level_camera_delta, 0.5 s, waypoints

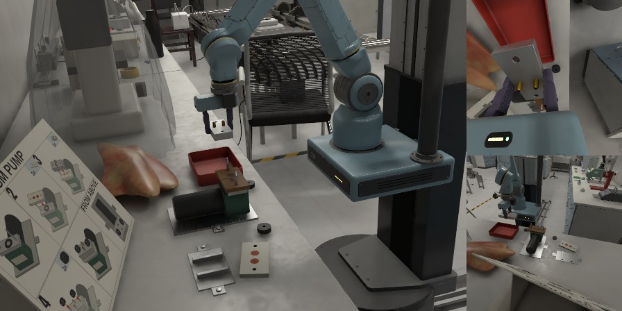R -47 431 1194, 1 100 0, 97 -1 25, 47. Camera 570, -3 40 92, 100 8 0

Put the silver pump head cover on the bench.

R474576670500499500491
